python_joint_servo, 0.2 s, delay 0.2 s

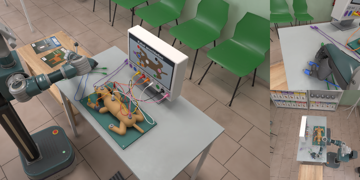R joints 99 6 -116 100 -131 77 -26, 560 123 13, 28 36 -89, 79 -61 0, 12, tips 17 27 106, 17 67 108, 6 43 74, -10 40 66, -21 39 60. Torso joints 577. Base. Camera 146 -1198 1209, 35 58 -74, 86 -51 0
arm.servo_j([1.721, 0.103, -2.022, 1.748, -2.293, 1.345, -0.449])
arm.gripper.move(0.012)
arm.move_thumb(0.017, 0.027, 0.106)
arm.move_index(0.017, 0.067, 0.108)
arm.move_middle(0.006, 0.043, 0.074)
arm.move_ring(-0.010, 0.040, 0.066)
arm.move_little(-0.021, 0.039, 0.060)
torso.move(0.577)
base.move(0.000, 0.000, 0.000)

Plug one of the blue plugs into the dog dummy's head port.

arm.servo_j([1.704, 0.108, -2.036, 1.730, -2.313, 1.325, -0.450])
arm.gripper.move(0.013)
arm.move_thumb(0.018, 0.027, 0.106)
arm.move_middle(0.006, 0.044, 0.074)
